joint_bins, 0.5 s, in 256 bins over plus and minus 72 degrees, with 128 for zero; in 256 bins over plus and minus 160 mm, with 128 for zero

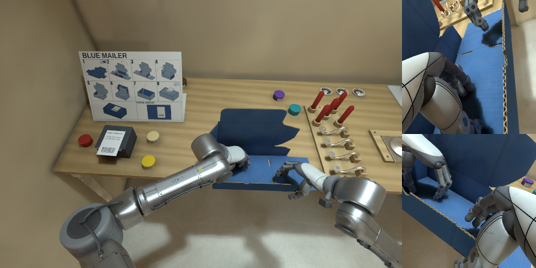R joints 29 21 -40 125 22 -83 53, 554 6 52, -2 36 -93, 95 29 9, 64, tips 12 11 134, 25 91 136, 6 91 135, -11 92 131. L joints 50 60 -59 112 75 -49 1, 614 176 18, -3 -4 -100, -52 85 -2, 49, tips 13 -18 134, 25 -83 135, 6 -83 135, -11 -84 131. Torso joints 597. Base. Camera 253 273 743, 59 5 -81, 7 -100 -1

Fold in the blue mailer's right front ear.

128 128 128 127 128 128 128 159 128 128 128 128 128 128 128 128 128 128 128 128 128 128 128 127 129 128 127 116 128 127 128 128 128 128 128 128 128 128 128 128 127 128 128 128
